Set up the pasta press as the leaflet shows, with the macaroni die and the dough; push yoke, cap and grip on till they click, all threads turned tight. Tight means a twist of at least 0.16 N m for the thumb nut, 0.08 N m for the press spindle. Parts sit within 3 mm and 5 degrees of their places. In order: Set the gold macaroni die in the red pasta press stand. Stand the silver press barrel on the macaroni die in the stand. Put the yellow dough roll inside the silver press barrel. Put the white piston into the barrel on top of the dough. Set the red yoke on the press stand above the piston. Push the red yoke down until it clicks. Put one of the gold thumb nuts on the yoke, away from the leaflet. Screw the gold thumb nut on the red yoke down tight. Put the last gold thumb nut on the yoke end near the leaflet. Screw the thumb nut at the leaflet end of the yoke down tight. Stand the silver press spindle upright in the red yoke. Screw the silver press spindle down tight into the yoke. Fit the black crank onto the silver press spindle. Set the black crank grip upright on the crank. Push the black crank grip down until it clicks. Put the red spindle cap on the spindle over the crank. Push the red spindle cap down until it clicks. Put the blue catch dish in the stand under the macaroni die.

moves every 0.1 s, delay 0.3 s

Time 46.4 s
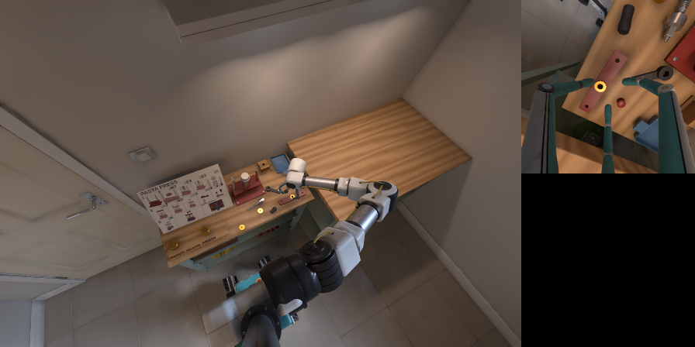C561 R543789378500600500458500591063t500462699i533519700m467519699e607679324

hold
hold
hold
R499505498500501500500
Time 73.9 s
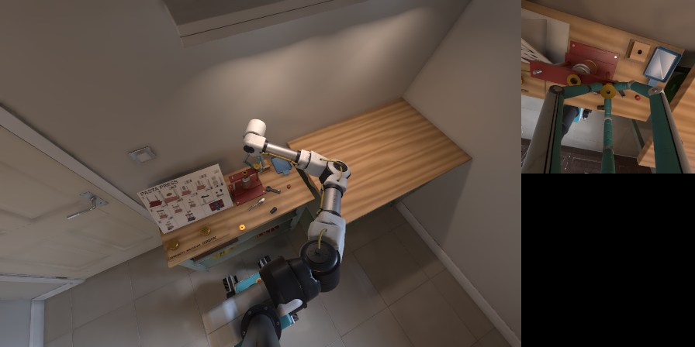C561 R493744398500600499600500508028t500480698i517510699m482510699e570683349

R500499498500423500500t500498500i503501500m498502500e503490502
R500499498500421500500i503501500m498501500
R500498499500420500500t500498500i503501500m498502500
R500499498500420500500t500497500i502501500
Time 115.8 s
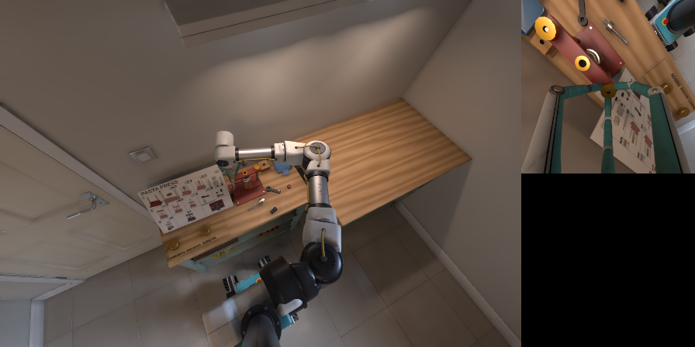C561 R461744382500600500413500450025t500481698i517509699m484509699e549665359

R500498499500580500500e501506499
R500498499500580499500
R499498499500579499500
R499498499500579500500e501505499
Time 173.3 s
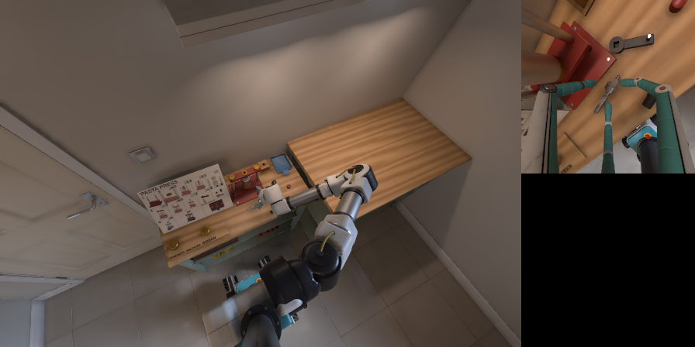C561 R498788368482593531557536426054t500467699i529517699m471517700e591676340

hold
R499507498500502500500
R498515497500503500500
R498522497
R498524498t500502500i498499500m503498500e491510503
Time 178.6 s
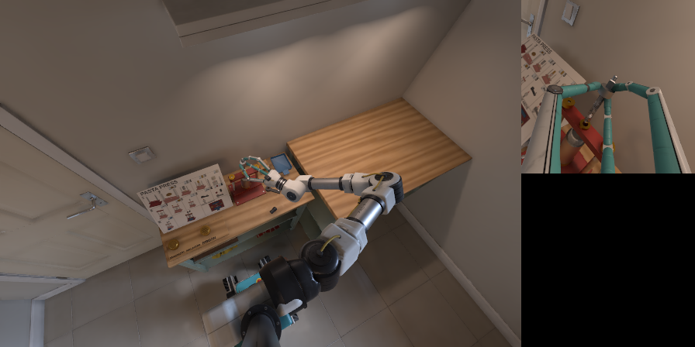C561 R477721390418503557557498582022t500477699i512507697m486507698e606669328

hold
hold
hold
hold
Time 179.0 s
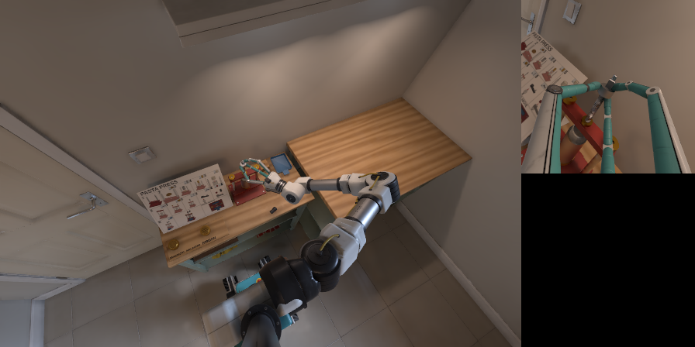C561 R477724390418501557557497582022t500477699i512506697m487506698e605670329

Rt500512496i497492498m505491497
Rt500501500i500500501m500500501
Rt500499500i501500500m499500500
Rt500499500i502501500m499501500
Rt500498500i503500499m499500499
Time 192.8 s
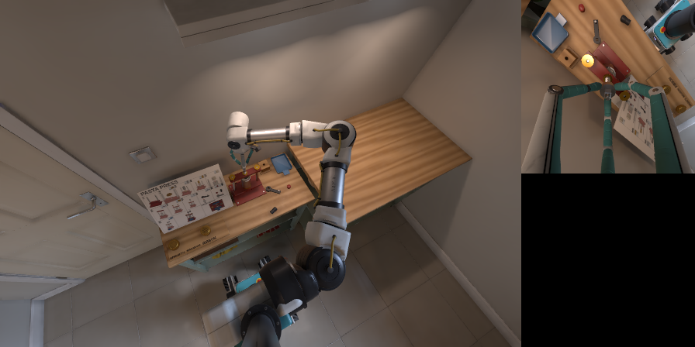C561 R476726389499600499411499454026t500479698i516511698m484509698e560634355

R500498496500579500500t500516495i484486493e498493499
R500498496500579500500e497493499
R499499496500579500500e497493499
R499498496500579500500e497493499
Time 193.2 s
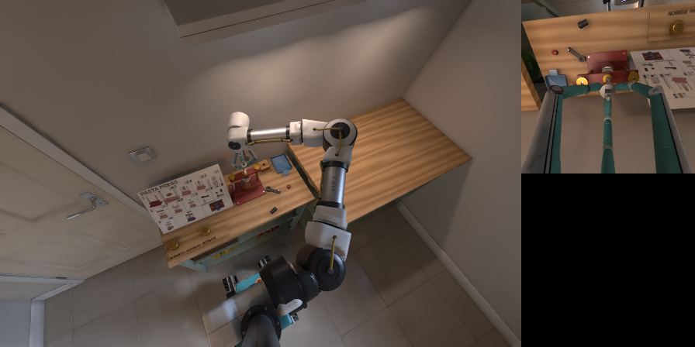C561 R476726389499600500408499540026t500480698i516511698m483509698e559631354

R499498496500579500500i483485492e496493499
R499498496500579500500e496493499
R498498496500579500500e495493499
R498498497500579500500e496491498
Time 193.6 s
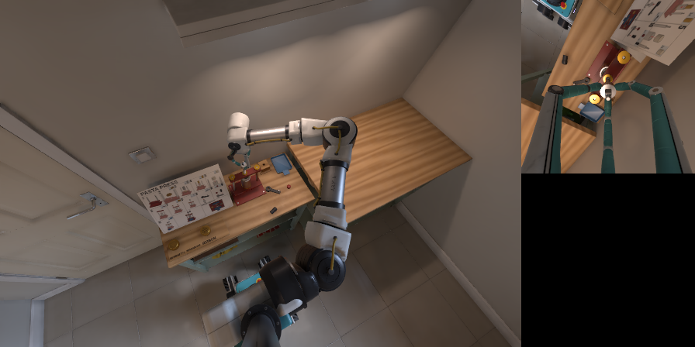C561 R476726389500600501472499596026t500480698i517511698m484510698e558629354

R498498497500579500500
R498498497500579500500e495491498
R498498497500579500500
R498498498500567500500t500508498i491492497m508494497e496491498
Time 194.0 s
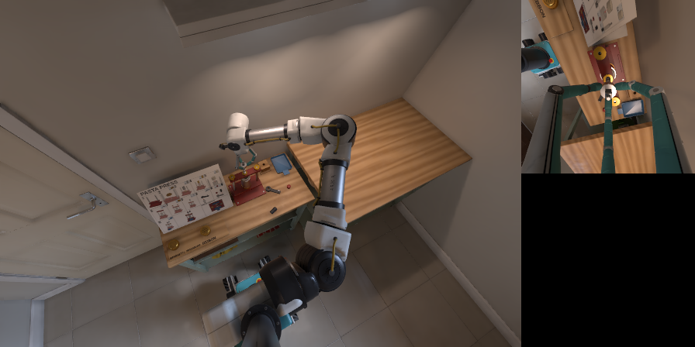C561 R476726389500600500556499583026t500480698i517511698m484510698e556626353

R498498498500545500500t500501500i499500500m499500500
R498498498500511500500t500499500i500501500m499500500
R499498498500474500500t500499500i501501500m499501500
R500499498500446500500t500498500i501500500m499501500e507511502
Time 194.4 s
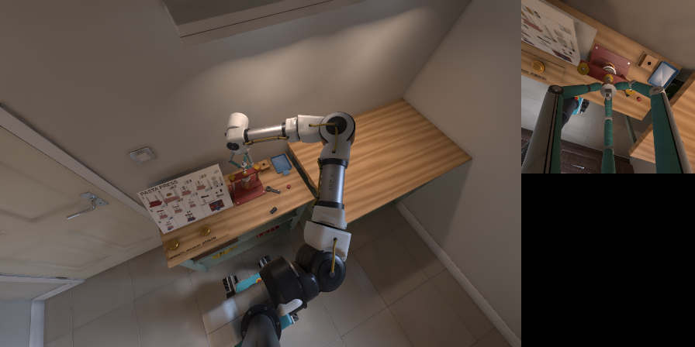C561 R476726389501600500598499522028t500480698i518511699m484510698e554623353

R500499498500430500500t500497500i502500500m498501500
R499499499500424500500t500498500i501500499e507512502
R499499498500422500500
R500498499500421500500t500499500i501500500m498501500e508510501
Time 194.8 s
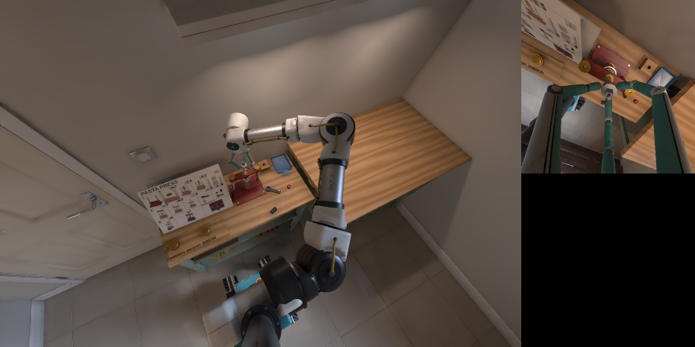C561 R476726389501600500580499560033t500477698i520513699m482512698e556625353

R500498499500421500500
R500499499500421500500t500498501i501500501m498501501e506509501
R499499498500421500500i501500501m498501501
R500499498500421500500t500498501e505509501
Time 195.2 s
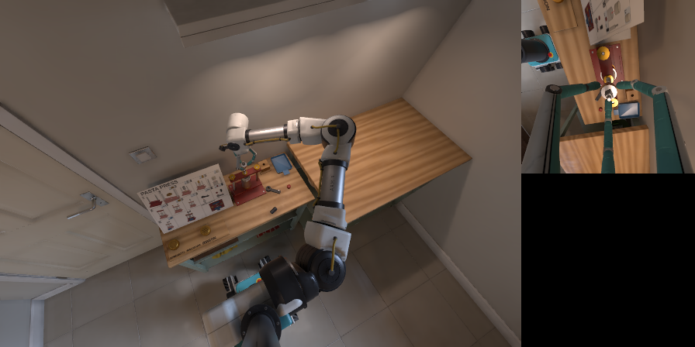C561 R476726390500600501506499600037t500476698i521513699m479512698e558628354

R500499498500421500500i501500500m499500500
R500499499500421500500e505509501
R499498499500421500500
R499499499500421500500e502506501
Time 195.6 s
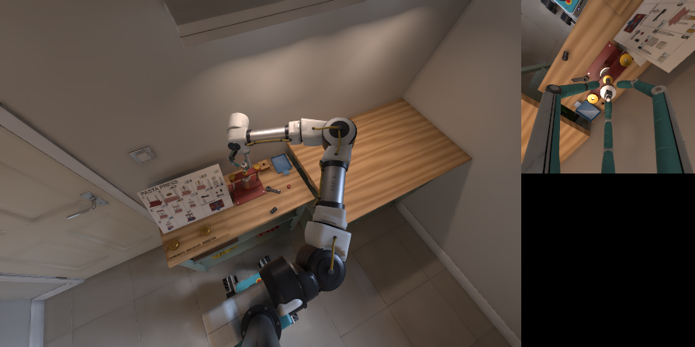C561 R476726389500600500427500568040t500474700i523513700m478513699e559631355

R499499498500421500500
R499499499500421500500
R500499498500421500500e502508501
R500499499500421500500
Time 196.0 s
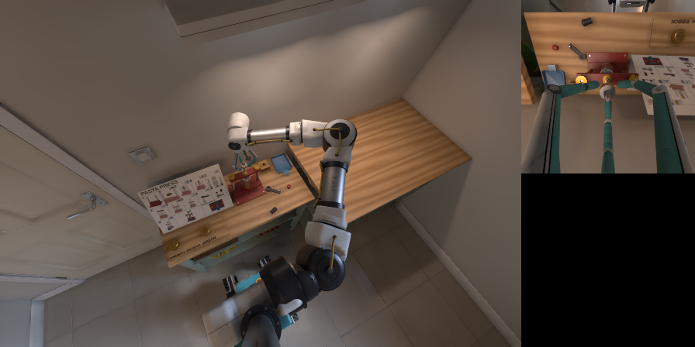C561 R476726389499600500401499487040t500474700i523513699m477513699e560633355

R500498499501421500500e501506501
R499498499501421500500
R499498498501420500500e501506501
R499499498500420500500
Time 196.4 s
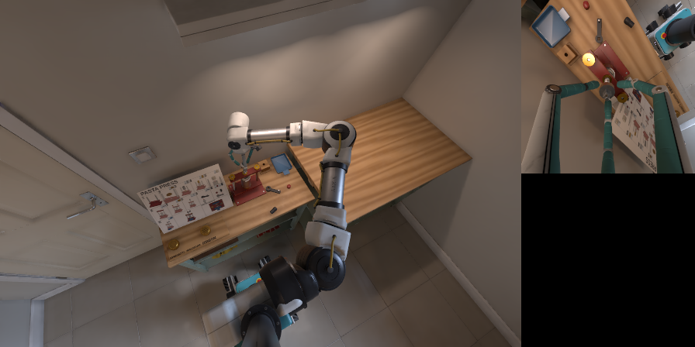C561 R476726389500600499447499415040t500474700i523513699m477513699e560635355

R500499498500421500500e501506501
R500499498500421500500
R499498498500421500500e503505500
R500499498500433500500t500506500i495497500m504497500
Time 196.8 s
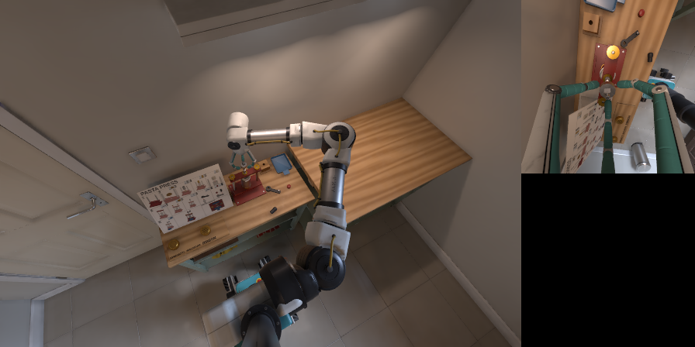C561 R476726389500600499532499405040t500474700i523513699m477513699e560637356

R499499499500455500500t500511500i491494500m509495500
R499499499500476500500t500507500i495497500m506497500
Rt500504498i495497498m505497498
Rt500508496i488492495m510494496
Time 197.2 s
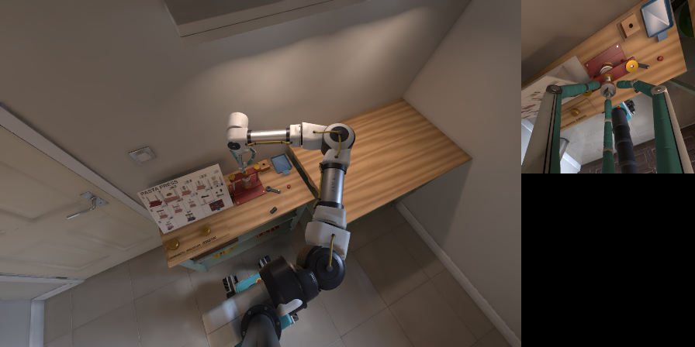C561 R476726389501600499588499453031t500479700i519511700m481511699e560639356

Rt500511496i485490494m513493495
hold
hold
R500498498501524500500i487490495e502497499
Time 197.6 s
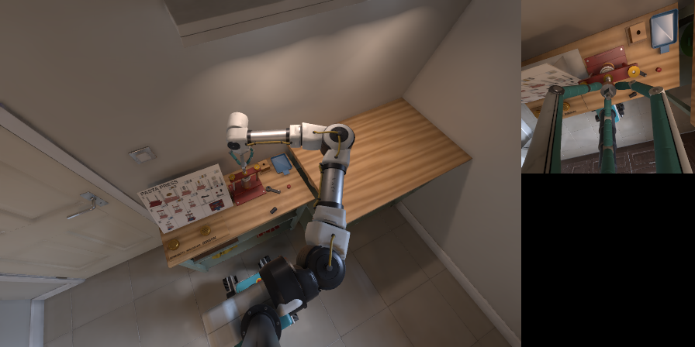C561 R476726389501600499592499461027t500480699i518511699m483509699e560639356

R500498498501548500500m512494496
R500498498500567500500e501496499
R500499498500575500500
R500499498500578500500e500495499
R500499498500579500500t500512496i484491494
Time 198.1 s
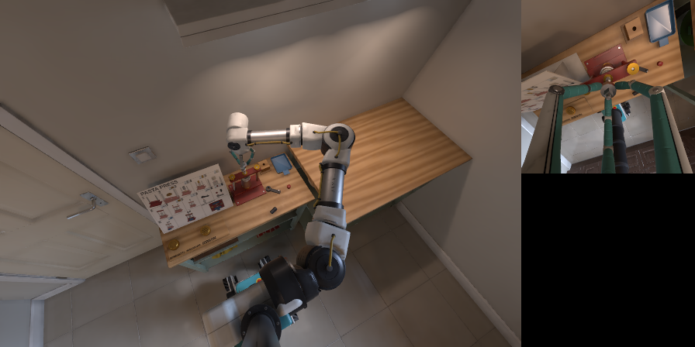C561 R476726389500600500576500435027t500480699i518510699m484509698e560638356

R500499498500579500500t500514495i482490493m514492494
R500499498500579500500t500516495i480489492m516491493e500495499
R500498498500579500500i480488492m518490493
R500498497500579500500e499493499
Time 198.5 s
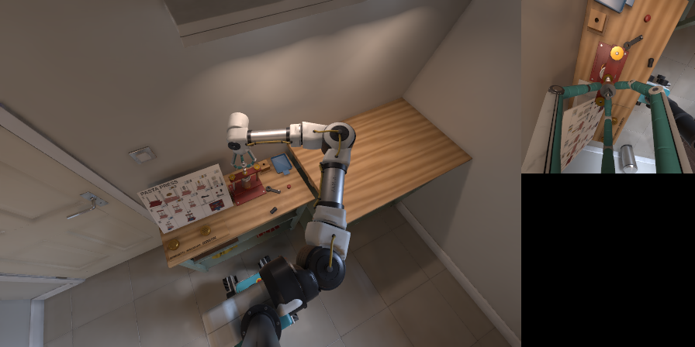C561 R476726389500600500501500400027t500480699i518510699m484509698e560637355

R500498497500579500500i481487492
R500498497500580500500e499494499
R500498496499580500500
R500498496499579500500e498493499
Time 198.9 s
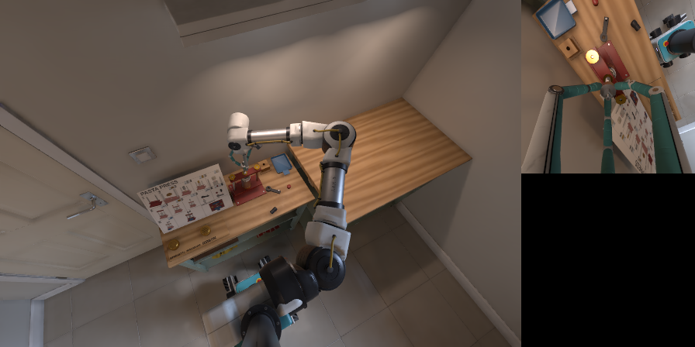C561 R476727390499600500423499436026t500480698i517510699m484509698e560635355

R500499496500579500500e498493499
R499498496500579500500e497492499
R499498496500579500500e497493499
R499498496500579500500e497494499
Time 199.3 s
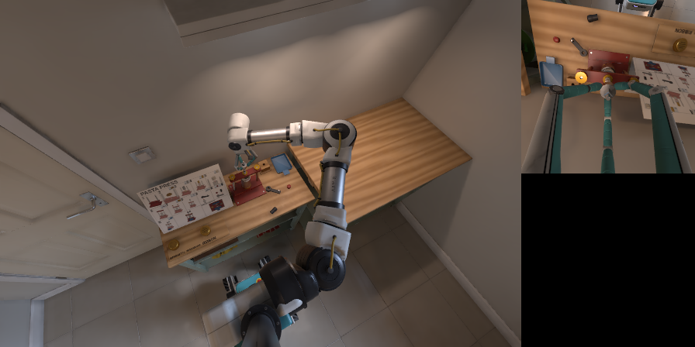C561 R477727389499600500402499518026t500480698i517511699m483509698e559632354

R499498496500579500500e497494499
R498498496500579500500i481485492m519490493e497493499
R498498497500579500500e497493499
R498498497500579500500
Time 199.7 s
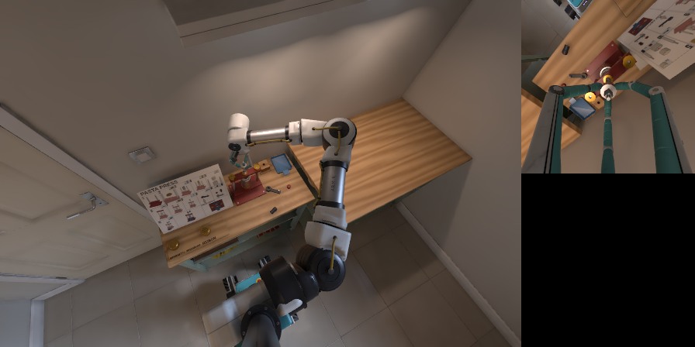C561 R477727389500600501452499588026t500481698i517511699m484509698e558630354

R498498497500579500500e496491498
R498498497500579500500
R498498498500579500500
R498498498501575500500t500511497i484489494m513492495e496491498
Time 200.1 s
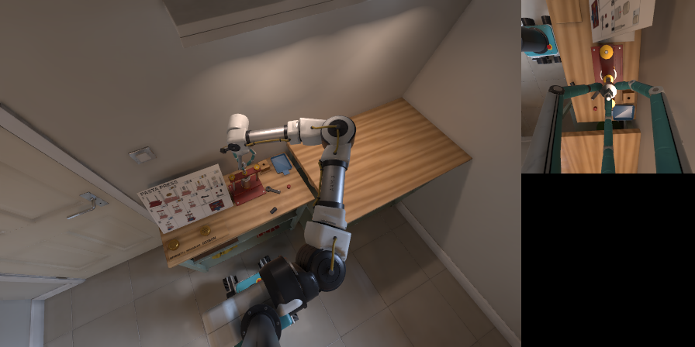C561 R476728389500600500547500588026t500481698i518510699m484510698e557627354

R499498498501557500500t500504499i494496498m504497498
R499498498501531500500t500499500i500501500m499500500
R499498498500492500500t500499500i501501500m499501500
R499498498500458500500t500498500i501501500m498501500e504506501
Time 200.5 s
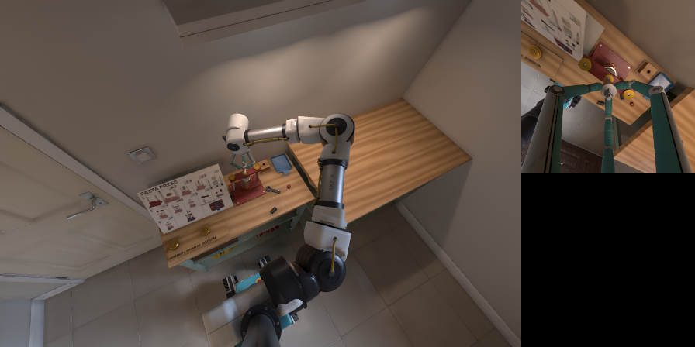C561 R476728389501600500594499533027t500481698i518510699m484510698e555624353

R500499499500436500500t500498500i501500500m498501500
R500499498500426500500t500497500i502501500m498501500
R500499498500423500500e507512502
R500499499500422500500t500498500m498501500
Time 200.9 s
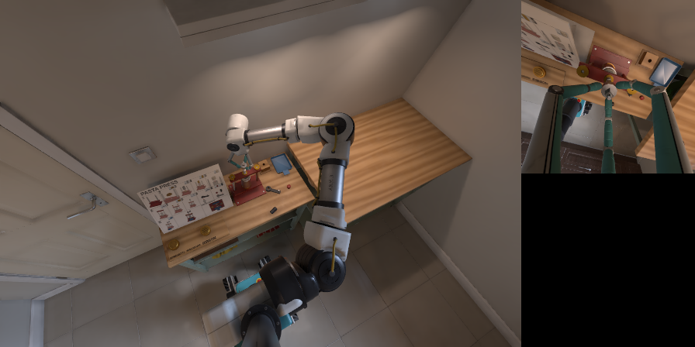C561 R476727389500600500591499542032t500478699i520512699m482511699e556625354

R500499499500421500500t500498500i501500500m497501500e505510502
R500499498500421500500t500498501i501500500m497501501
R499498499500421500500e503509502
R499499498500421500500
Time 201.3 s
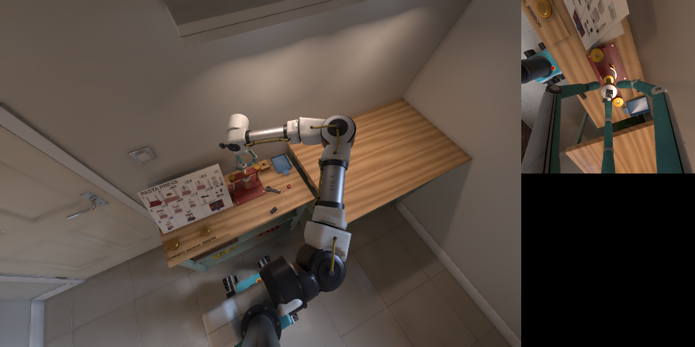C561 R476727389500600501528499596037t500476699i522513699m480512699e558628354

R500499499500421500500t500499500e504508501
R500499499500421500500
R500499499500421500500
R499499498500421500500e503508501
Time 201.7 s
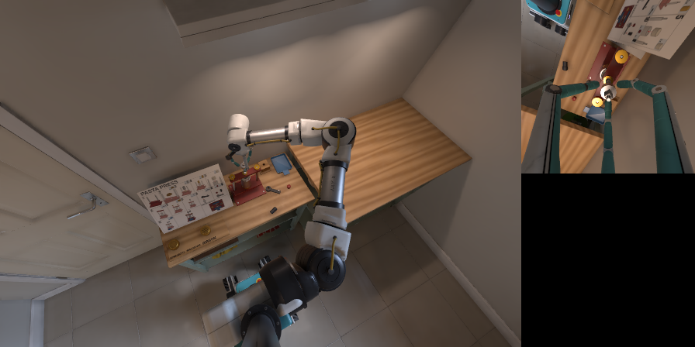C561 R476727389499600500443499582040t500474700i523513699m477513700e559631355

R499499498500421500500
R499498499501421500500
R499499498501421500500e501506501
R500499499500421500500
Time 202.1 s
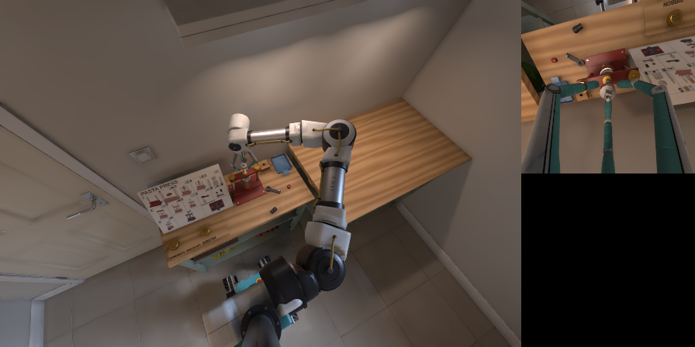C561 R476728389499600500400499509041t500473700i523513699m477513700e559634355

R500498498500421500500
R499498498500421500500e501507501
R500499498500421500500
R499499499501421500500e500505501
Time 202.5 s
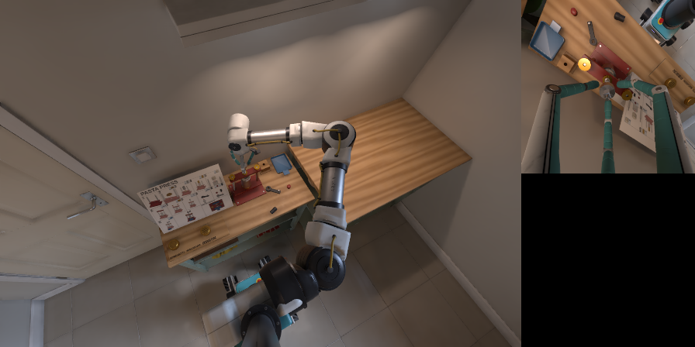C561 R476727390499600499430499429041t500473700i523513699m477513700e560636356

R499499499501421500500
R500498499501421500500
R500498498500421500500e503505500
R500499498500424500500t500503500i498499500m502498500
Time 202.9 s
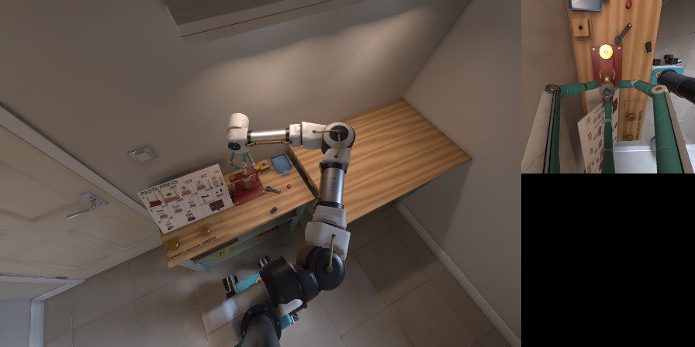C561 R476727389500600499510499400041t500473700i523513699m477513700e560637356

R499499498500443500500t500508500i493496500m507496500
R499499498500465500500t500512500i490494500m510494500
Rt500504499i494497499m506497499
Rt500508497i488492496m510494496
